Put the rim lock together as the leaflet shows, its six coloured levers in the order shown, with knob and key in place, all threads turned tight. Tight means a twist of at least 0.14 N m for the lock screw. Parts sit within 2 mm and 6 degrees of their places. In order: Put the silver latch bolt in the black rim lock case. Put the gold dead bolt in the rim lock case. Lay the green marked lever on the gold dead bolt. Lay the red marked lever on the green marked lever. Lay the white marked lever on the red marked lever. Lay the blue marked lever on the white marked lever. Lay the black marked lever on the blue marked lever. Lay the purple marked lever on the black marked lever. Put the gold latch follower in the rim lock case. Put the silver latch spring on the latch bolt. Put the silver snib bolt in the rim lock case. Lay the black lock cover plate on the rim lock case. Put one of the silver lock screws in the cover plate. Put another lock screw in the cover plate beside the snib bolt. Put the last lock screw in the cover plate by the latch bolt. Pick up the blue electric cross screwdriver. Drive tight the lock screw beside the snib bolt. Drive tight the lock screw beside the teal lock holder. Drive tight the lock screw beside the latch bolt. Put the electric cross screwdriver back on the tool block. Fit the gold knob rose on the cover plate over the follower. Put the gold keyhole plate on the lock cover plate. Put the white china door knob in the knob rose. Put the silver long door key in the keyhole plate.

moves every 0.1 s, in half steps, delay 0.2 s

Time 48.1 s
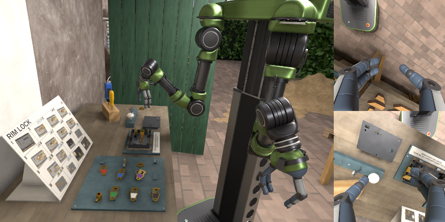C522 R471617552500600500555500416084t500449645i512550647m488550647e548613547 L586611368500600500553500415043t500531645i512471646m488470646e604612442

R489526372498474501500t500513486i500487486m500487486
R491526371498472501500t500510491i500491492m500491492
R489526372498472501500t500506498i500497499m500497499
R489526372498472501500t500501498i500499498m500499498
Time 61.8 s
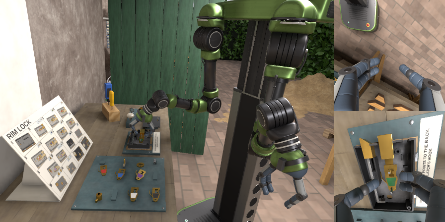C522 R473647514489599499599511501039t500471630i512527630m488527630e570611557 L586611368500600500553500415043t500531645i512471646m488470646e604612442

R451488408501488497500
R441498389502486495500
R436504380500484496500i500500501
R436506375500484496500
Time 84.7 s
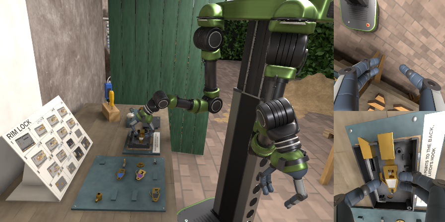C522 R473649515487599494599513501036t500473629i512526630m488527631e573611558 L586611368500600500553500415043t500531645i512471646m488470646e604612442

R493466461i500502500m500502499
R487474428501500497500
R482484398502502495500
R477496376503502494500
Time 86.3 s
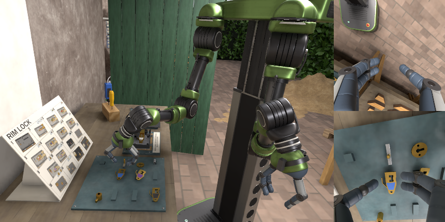C522 R460647443496600500600504499042t500470629i512529630m488529630e529602513 L586611368500600500553500415043t500531645i512471646m488470646e604612442

hold
hold
hold
hold
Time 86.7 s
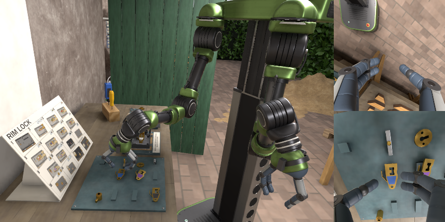C522 R459648440497600500600503499042t500470629i512529630m488529630e528601510 L586611368500600500553500415043t500531645i512471646m488470646e604612442

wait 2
R502502504
R502508504
R502516504500502500500
R502524504
R502528504
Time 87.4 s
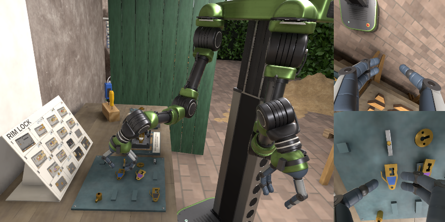C522 R459650440497600500600503499042t500470629i512529630m488529630e528601511 L586611368500600500553500415043t500531645i512471646m488470646e604612442

R502528504
R501520502
R501514502
hold
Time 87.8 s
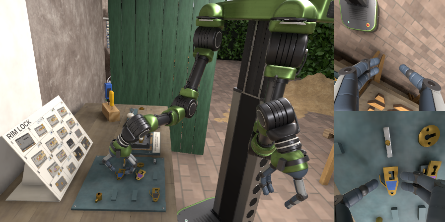C522 R460654440497600500600503498042t500470629i512529630m488529630e528601511 L586611368500600500553500415043t500531645i512471646m488470646e604612442

hold
hold
Rt500504500i500496500m500496500
Rt500505500i500495500m500495500
Rt500505500
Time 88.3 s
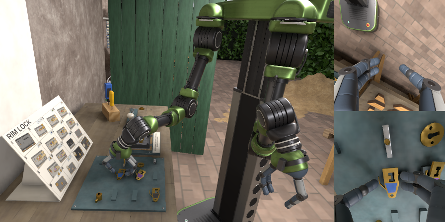C522 R460655440497600500600503498041t500471629i512528630m488529630e528601511 L586611368500600500553500415043t500531645i512471646m488470646e604612442

Rt500505500i500495500m500495500
Rt500501500i500500501m500499500
Rt500502499i500499500
Rt500503498i500498499m500498499
hold
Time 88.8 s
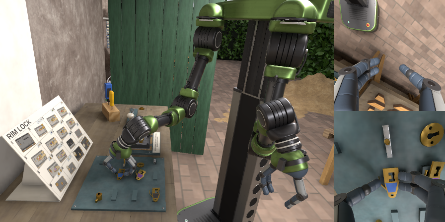C522 R460655440497600500600503498033t500475629i512525631m488525631e528601511 L586611368500600500553500415043t500531645i512471646m488470646e604612442

Rt500503499i500497499m500497499
hold
hold
R500496504t500502500
R500494504
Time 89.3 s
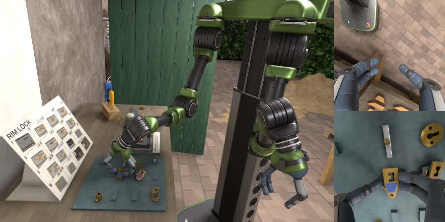C522 R460655440497600500600503498029t500477628i512524630m488524630e528601511 L586611368500600500553500415043t500531645i512471646m488470646e604612442

R499486503
R501480502t500503499i500498500m500497500
R501474502t500504498i500497499
R502472504t500505498m500496499
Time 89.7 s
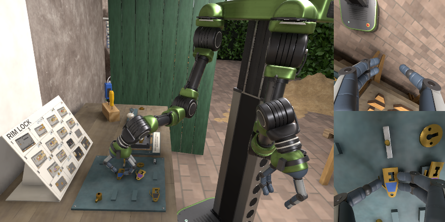C522 R459654440497600500600503498029t500477629i512523630m488523630e528601511 L586611368500600500553500415043t500531645i512471646m488470646e604612442

R501470502i500496499
R501470502
R501472502
R501472502m500495498
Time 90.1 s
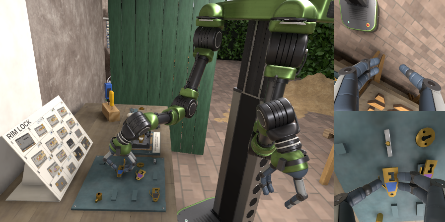C522 R460650440497600500600503498029t500477629i512523631m488523631e528601511 L586611368500600500553500415043t500531645i512471646m488470646e604612442

R501472506
R502472512
R506478533
R510484558
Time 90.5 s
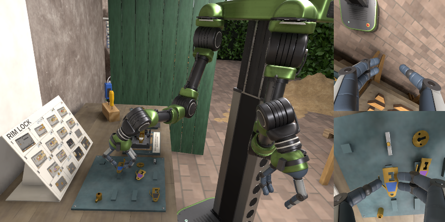C522 R460645440497600500600503498029t500477629i512523631m488523631e528601511 L586611368500600500553500415043t500531645i512471646m488470646e604612442

R516490589
R521494611500498500500
R524498626
R526500629500496500500
